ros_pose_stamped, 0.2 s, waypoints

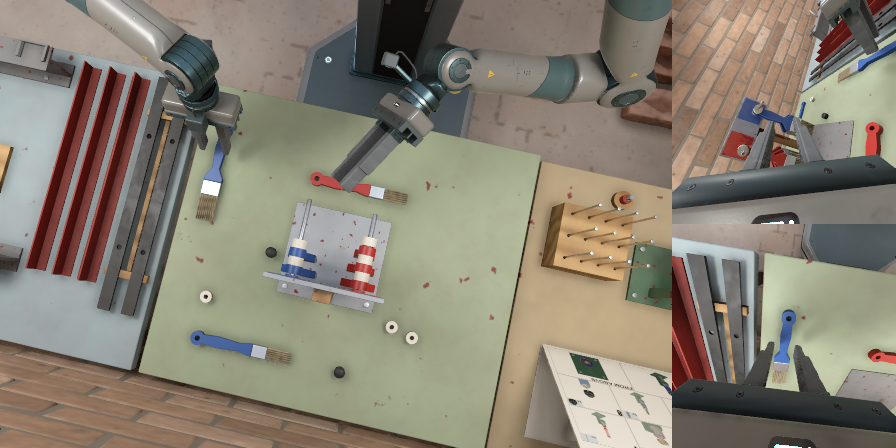R 374 -320 57, 26 0 -97, 1 100 0, 37. L 413 -47 200, 84 -52 -18, -42 -40 -82, 35. Base. Camera 594 -15 1166, -10 -3 -99, -22 98 -1
right_pose: {position: {x: 0.3739, y: -0.3200, z: 0.0574}, orientation: {x: 0.004, y: 0.991, z: 0.001, w: 0.132}}
right_gripper: {position: 0.0366}
left_pose: {position: {x: 0.4132, y: -0.0471, z: 0.2000}, orientation: {x: -0.553, y: 0.532, z: -0.627, w: 0.135}}
left_gripper: {position: 0.0345}
base: {forward: 0.0000, left: 0.0000, turn_left: 0.000}

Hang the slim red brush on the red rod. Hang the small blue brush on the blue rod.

right_pose: {position: {x: 0.3740, y: -0.3200, z: 0.0573}, orientation: {x: 0.005, y: 0.991, z: 0.002, w: 0.137}}
left_pose: {position: {x: 0.3978, y: -0.1165, z: 0.1346}, orientation: {x: -0.675, y: 0.601, z: -0.419, w: -0.086}}
base: {forward: 0.0006, left: 0.0005, turn_left: -0.001}
